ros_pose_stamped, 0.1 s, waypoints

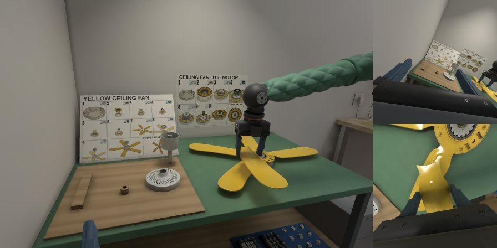R 583 -369 106, 0 0 -100, -68 -73 0, 72. L 508 285 213, 91 -41 8, -42 -89 20, 110. Base. Camera 277 292 416, 66 -69 -29, -72 -69 3
right_pose: {position: {x: 0.5827, y: -0.3688, z: 0.1058}, orientation: {x: -0.931, y: 0.365, z: 0.003, w: 0.001}}
right_gripper: {position: 0.0718}
left_pose: {position: {x: 0.5078, y: 0.2846, z: 0.2133}, orientation: {x: 0.675, y: -0.077, z: 0.699, w: 0.225}}
left_gripper: {position: 0.1100}
base: {forward: 0.0000, left: 0.0000, turn_left: 0.000}

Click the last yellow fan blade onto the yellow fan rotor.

right_pose: {position: {x: 0.5616, y: -0.4114, z: 0.1043}, orientation: {x: -0.968, y: 0.250, z: 0.003, w: 0.000}}
right_gripper: {position: 0.0567}
left_pose: {position: {x: 0.5077, y: 0.2847, z: 0.2133}, orientation: {x: 0.676, y: -0.074, z: 0.699, w: 0.220}}
base: {forward: -0.0002, left: 0.0001, turn_left: 0.000}
